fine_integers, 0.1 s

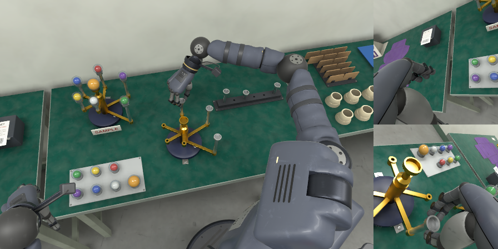R 585 -177 161, 0 0 -100, 1 100 0, 20, tips 15 27 124, 24 62 126, 6 63 125, -10 43 56, -22 41 51. L 474 381 311, 0 0 -100, -100 0 0, 96, tips 15 12 123, 21 -106 124, 4 -106 125, -13 -107 122, -28 -104 102. Base. Camera 98 242 1008, 39 -36 -85, -67 -74 1
58520,-17692,16100,-98,-31397,-32,2043,1468,2691,12424,2417,6217,12587,568,6253,12488,-1048,4306,5574,-2205,4149,5083,47413,38083,31125,22210,-22209,-3,9600,1509,1204,12307,2108,-10569,12422,400,-10622,12529,-1251,-10690,12154,-2810,-10438,10221,0,0,0

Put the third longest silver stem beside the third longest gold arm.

58499,-17757,16026,-106,-31403,-11,2333,1468,2491,12424,2417,6417,12587,568,6453,12488,-1071,4277,5566,-2157,4135,5091,47394,38093,31127,22210,-22211,0,9600,1509,1204,12307,2108,-10569,12422,400,-10622,12529,-1251,-10690,12154,-2810,-10438,10221,-1,0,-2
